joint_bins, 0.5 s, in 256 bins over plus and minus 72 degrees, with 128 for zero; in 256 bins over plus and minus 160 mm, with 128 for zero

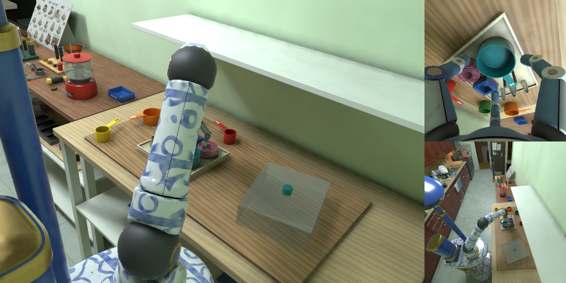R joints -23 34 21 86 -13 56 -68, 483 337 971, 7 9 -99, -43 90 5, 99, tips 0 -58 146, 50 29 147, -50 29 147. Torso joints 516. Base. Camera -216 -367 1585, 65 55 -52, 68 -73 6

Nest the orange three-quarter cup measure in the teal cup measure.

130 133 134 116 124 146 101 178 128 128 128 128 128 128 128 128 128 128 128 128 128
